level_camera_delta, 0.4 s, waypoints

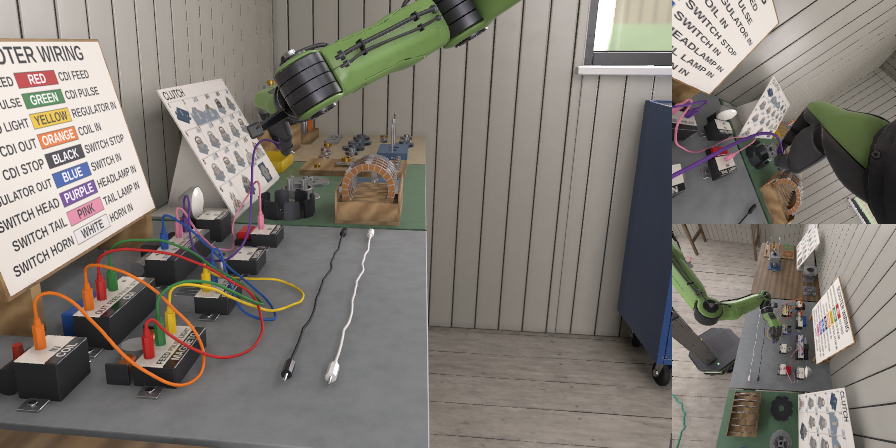R -87 156 1000, 7 78 63, -51 -51 69, 1, tips 15 35 125, 16 58 126, 7 44 65, -10 42 58. Base. Camera 358, 0 28 96, 100 0 0

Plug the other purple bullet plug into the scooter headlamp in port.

R500500500500500500499t501508498i501492498m500500500r500499500 B542497414
